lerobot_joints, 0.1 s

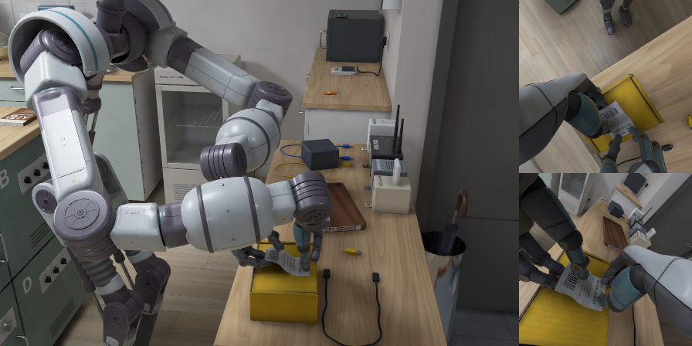R joints 62 43 -42 86 91 -82 -66, 699 -235 101, 1 0 -100, -5 100 0, 23, tips 21 36 153, 30 80 155, 6 80 154. L joints 85 -3 -87 87 52 -94 -79, 614 -260 121, 77 14 -62, 60 16 78, 23, tips 21 -37 154, 30 -81 155, 6 -80 154. Torso joints 515. Base. Camera 931 -1297 820, -29 86 -42, 95 31 0
{"right_j1.pos": 62.0, "right_j2.pos": 42.8, "right_j3.pos": -42.5, "right_j4.pos": 85.5, "right_j5.pos": 90.5, "right_j6.pos": -82.5, "right_j7.pos": -66.1, "right_grip.pos": 19, "right_thumb_x.pos": 21.0, "right_thumb_y.pos": 36.5, "right_thumb_z.pos": 153.2, "right_index_x.pos": 30.1, "right_index_y.pos": 79.7, "right_index_z.pos": 154.6, "right_middle_x.pos": 6.0, "right_middle_y.pos": 80.4, "right_middle_z.pos": 154.4, "left_j1.pos": 85.3, "left_j2.pos": -3.5, "left_j3.pos": -87.4, "left_j4.pos": 87.3, "left_j5.pos": 52.5, "left_j6.pos": -93.6, "left_j7.pos": -78.9, "left_grip.pos": 20, "left_thumb_x.pos": 21.4, "left_thumb_y.pos": -36.9, "left_thumb_z.pos": 153.6, "left_index_x.pos": 29.9, "left_index_y.pos": -81.4, "left_index_z.pos": 154.6, "left_middle_x.pos": 5.7, "left_middle_y.pos": -79.9, "left_middle_z.pos": 154.5, "t1.pos": 515.0, "forward.pos": 0.0, "left.pos": 0.0, "turn_left.pos": 0.0}

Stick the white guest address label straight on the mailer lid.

{"right_j1.pos": 61.6, "right_j2.pos": 42.7, "right_j3.pos": -42.5, "right_j4.pos": 84.9, "right_j5.pos": 90.5, "right_j6.pos": -82.2, "right_j7.pos": -66.9, "right_grip.pos": 23, "right_thumb_x.pos": 22.1, "right_thumb_y.pos": 33.6, "right_thumb_z.pos": 154.1, "right_index_x.pos": 30.5, "right_index_y.pos": 81.2, "right_index_z.pos": 154.7, "right_middle_x.pos": 5.2, "right_middle_y.pos": 80.2, "right_middle_z.pos": 154.4, "left_j1.pos": 85.5, "left_j2.pos": -3.6, "left_j3.pos": -87.3, "left_j4.pos": 86.8, "left_j5.pos": 52.6, "left_j6.pos": -93.5, "left_j7.pos": -79.3, "left_grip.pos": 19, "left_thumb_x.pos": 21.4, "left_thumb_y.pos": -37.1, "left_thumb_z.pos": 153.6, "left_index_x.pos": 29.7, "left_index_y.pos": -79.2, "left_index_z.pos": 154.7, "left_middle_x.pos": 5.3, "left_middle_y.pos": -80.0, "left_middle_z.pos": 154.3, "t1.pos": 514.4, "forward.pos": 0.0, "left.pos": 0.0, "turn_left.pos": 0.0}
